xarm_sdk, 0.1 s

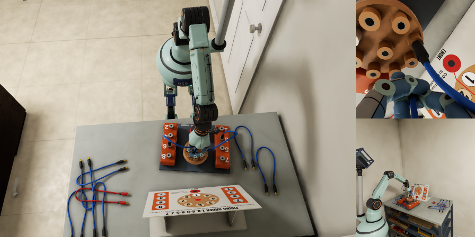R 600 -12 136, 30 -13 -94, 95 -7 31, 22, tips 0 11 134, -22 9 129, -4 -22 136. Base. Camera 1010 -122 1213, -49 4 -87, 8 100 0
arm.set_servo_cartesian([600.1, -12.4, 136.2, 161.7, 5.9, 83.6])
arm.set_gripper_position(131)
arm.move_thumb(0.0, 11.0, 133.8)
arm.move_index(-22.3, 9.3, 129.4)
arm.move_middle(-3.6, -21.5, 135.5)
base.move(0.0, 0.0, 0.0)

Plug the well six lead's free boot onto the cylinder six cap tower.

arm.set_servo_cartesian([600.1, -11.9, 133.3, 161.7, 6.0, 83.5])
arm.set_gripper_position(11)
arm.move_thumb(0.0, 3.9, 142.0)
arm.move_index(-6.8, -3.8, 140.0)
arm.move_middle(9.1, -5.0, 139.4)
base.move(0.0, -0.1, 0.0)
